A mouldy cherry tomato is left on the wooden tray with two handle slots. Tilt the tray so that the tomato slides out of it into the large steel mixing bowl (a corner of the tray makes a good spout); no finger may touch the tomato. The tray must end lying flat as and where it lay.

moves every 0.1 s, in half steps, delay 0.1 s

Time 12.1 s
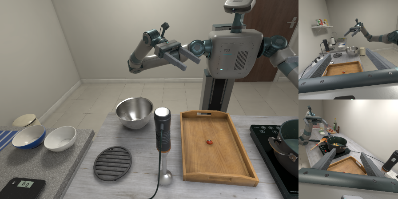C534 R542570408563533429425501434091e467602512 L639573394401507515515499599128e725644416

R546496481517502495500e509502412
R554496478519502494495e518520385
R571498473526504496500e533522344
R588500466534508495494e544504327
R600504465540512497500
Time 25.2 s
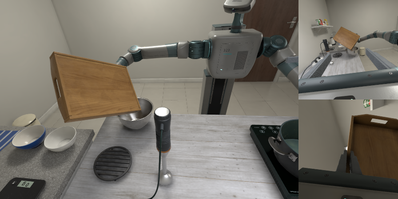C534 R425568436516425436529566430011e468592539 L639573394401507515515499599128e725644416

hold
R504488505
hold
hold
R517480495498496501500
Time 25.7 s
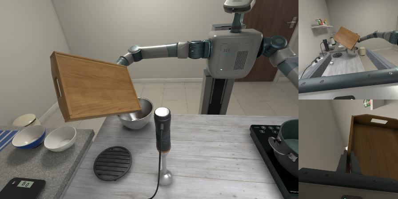C534 R426568436516425436529566430011e468592540 L639573394401507515515499599128e725644416

R535470486503492507500
R563450470511488515500
R587434458515484522500
R605422450521480526500e500496504
R615416449523478530500e500492500
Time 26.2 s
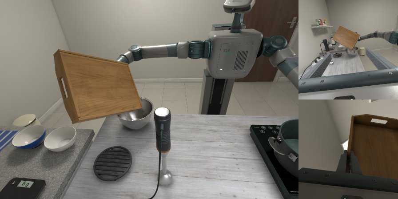C534 R435561430528434431527575439011e469591543 L639573394401507515515499599128e725644416

R622420450526480531500e499492498
R628428454526482531500
R634442463527484530500
R639456471527484530500
R647474479527484530500
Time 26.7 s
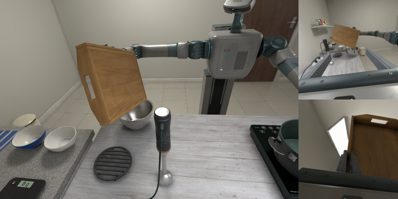C534 R457550421549457424517590460011e469589544 L639573394401507515515499599128e725644416

R651490484527486530500
R655506488525488529500
R654518491525488529500e499494503
R653528494521490526500
R650534492519490525500
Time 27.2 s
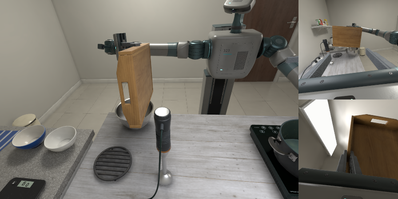C534 R489550417563489423497599484011e470586546 L639573394401507515515499599128e725644416

R650542491516490524500
R647546490514490523500
R645548484513492521500
R642550478511492521500
R640550473509492522500
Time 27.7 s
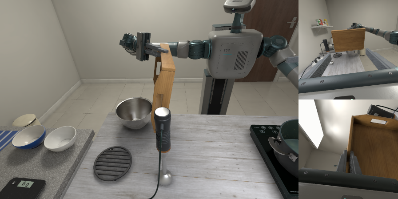C534 R518560414567509426482598496011e469584542 L639573394401507515515499599128e725644416

R637552465506492521500
R635550455505492522500
R631552446503492523500
R625552440501494523500
R620556434499496524500e497512356 Le500500500
